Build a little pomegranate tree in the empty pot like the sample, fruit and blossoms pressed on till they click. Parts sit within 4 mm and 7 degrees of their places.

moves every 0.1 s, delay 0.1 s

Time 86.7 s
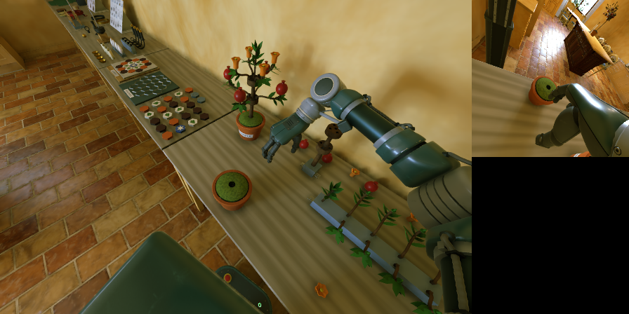C552 R541608340502600500404502472078t515500625i524593626m506593626r490541566l479539559e590562275

R538481518500530500500e515494486
R538481518501530500500
R538481519501530500500
R539482519501531500500
R539482519500531500500
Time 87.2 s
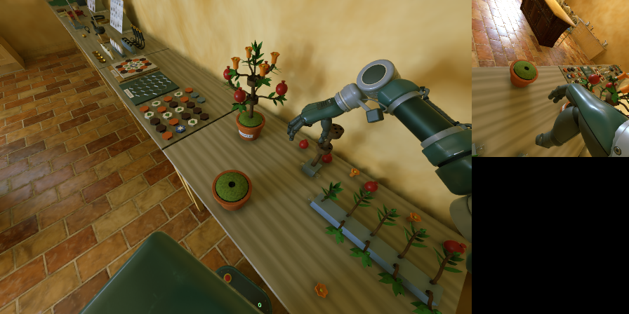C552 R559599348501600500402501520078t515500625i524593626m506593626r490541566l479539559e599558267

R539483519500530500500
R539486519501529500500
R539492518501525500500e502491498
R537500517501518499500e497493505
R529509514500510499500
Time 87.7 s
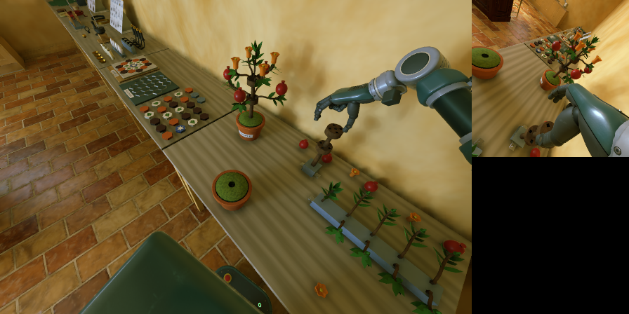C552 R579592358500600500425500566078t515500625i524593625m506593626r490541566l479539559e602553264

R515516509
R505515503
hold
R499502498
hold
